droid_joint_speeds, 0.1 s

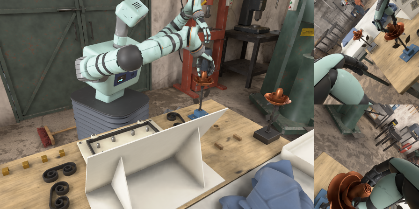R joints 122 39 -73 89 115 -74 47, 532 90 231, 0 0 -100, 58 81 0, 28, tips 13 19 104, 18 60 105, 4 60 105. L joints 120 114 -61 118 149 -100 46, 404 320 332, 0 0 -100, -91 42 0, 77, tips 13 6 104, 18 -84 105, 3 -84 105. Torso joints 138. Base. Camera 891 -830 576, -49 73 -47, 83 56 1

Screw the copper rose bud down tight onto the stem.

[-0.44, -0.34, 0.66, -0.80, 1.08, -0.68, -2.31, 0.70, 0.006, 0.036, -0.003, 0.000, -0.040, 0.000, 0.000, -0.029, 0.000, 0.00, 0.00, 0.00, 0.00, 0.00, 0.00, 0.00, 0.04, 0.000, 0.000, 0.000, 0.000, 0.000, 0.000, 0.000, 0.000, 0.000, 0.000, 0.000, 0.000, 0.00]
